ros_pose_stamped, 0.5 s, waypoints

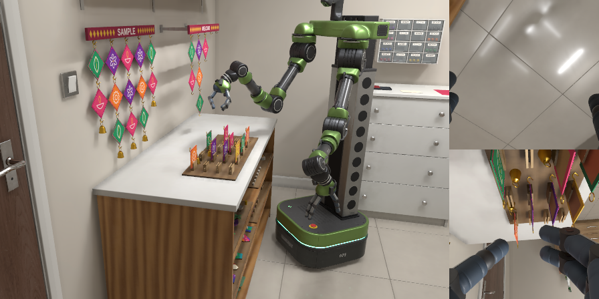R 714 35 997, 37 53 -76, -82 57 0, 30, tips 0 -24 146, 12 23 147, -12 23 146. L 442 594 633, 0 0 -100, -100 0 0, 126, tips 0 75 145, 12 -74 147, -12 -74 147. Base. Camera 1390 1824 1423, -35 -88 -32, -93 37 1
right_pose: {position: {x: 0.7142, y: 0.0350, z: 0.9971}, orientation: {x: -0.436, y: 0.830, z: 0.159, w: 0.309}}
right_gripper: {position: 0.0302}
right_thumb: {thumb_x: 0.0000, thumb_y: -0.0242, thumb_z: 0.1457}
right_index: {index_x: 0.0115, index_y: 0.0233, index_z: 0.1466}
right_middle: {middle_x: -0.0115, middle_y: 0.0229, middle_z: 0.1463}
left_pose: {position: {x: 0.4419, y: 0.5937, z: 0.6329}, orientation: {x: 0.707, y: -0.707, z: 0.000, w: 0.001}}
left_gripper: {position: 0.1261}
left_thumb: {thumb_x: 0.0000, thumb_y: 0.0752, thumb_z: 0.1454}
left_index: {index_x: 0.0115, index_y: -0.0741, index_z: 0.1465}
left_middle: {middle_x: -0.0115, middle_y: -0.0741, middle_z: 0.1465}
base: {forward: 0.0000, left: 0.0000, turn_left: 0.000}

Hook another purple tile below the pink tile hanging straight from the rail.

right_pose: {position: {x: 0.7732, y: 0.1524, z: 0.9261}, orientation: {x: -0.446, y: 0.853, z: 0.125, w: 0.241}}
right_gripper: {position: 0.0304}
right_thumb: {thumb_x: 0.0000, thumb_y: -0.0243, thumb_z: 0.1457}
right_index: {index_x: 0.0115, index_y: 0.0234, index_z: 0.1465}
right_middle: {middle_x: -0.0115, middle_y: 0.0229, middle_z: 0.1462}
left_pose: {position: {x: 0.4418, y: 0.5937, z: 0.6329}, orientation: {x: 0.707, y: -0.707, z: -0.001, w: 0.001}}
base: {forward: 0.0000, left: 0.0001, turn_left: 0.000}
